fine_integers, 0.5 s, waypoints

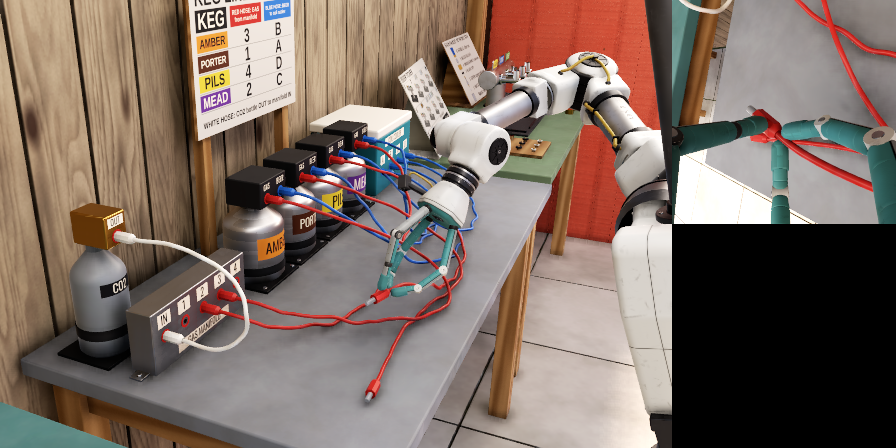R 482 31 113, 24 65 -72, -25 -67 -70, 13, tips 0 -23 200, 8 0 195, -8 0 195. Base. Camera 35 956 643, 48 -80 -37, -86 -52 0
48153,3113,11331,-23422,4147,-1678,1292,0,-2315,19969,777,-5,19505,-764,26,19518,0,0,0

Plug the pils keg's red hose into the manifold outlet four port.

57541,4084,16493,-21836,8961,-3844,1222,0,-2171,19940,-741,-396,18915,705,-296,18970,-11,13,-3
